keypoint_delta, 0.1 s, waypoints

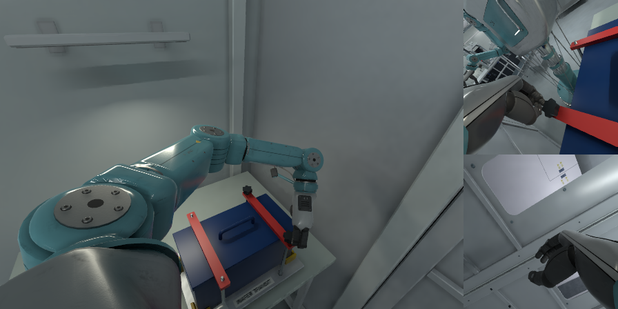R 567 433 -250, 53 85 -3, 75 -46 47, 30, tips 15 24 124, 21 69 125, 4 69 125. L 181 510 355, 1 100 -2, 13 2 99, 0, tips 9 -56 115, 20 -65 125, 5 -63 124. Base. Head 57 33. Camera 1459, 0 54 84, 100 0 0

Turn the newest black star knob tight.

R499500500497502499503498504t500500500m500499500 L494501505498500503498500503t509495498i500519493m500510496 B500500500 E497501
